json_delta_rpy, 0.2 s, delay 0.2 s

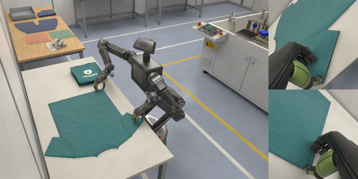R 415 -126 29, 1 0 -100, 100 0 1, 40, tips 15 19 124, 21 74 125, 4 74 125, -12 75 122, -27 77 109. L 286 373 26, -1 0 -100, -98 18 1, 40, tips 15 -20 124, 21 -74 125, 4 -74 125, -12 -75 122, -27 -77 109. Base. Camera 969 1550 1274, -39 -72 -58, -89 46 2

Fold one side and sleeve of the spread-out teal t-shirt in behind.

{"right": {"position": {"x": -0.1, "y": 0.7, "z": -2.9}}, "left": {"position": {"x": 0.3, "y": -0.7, "z": -2.3}}}
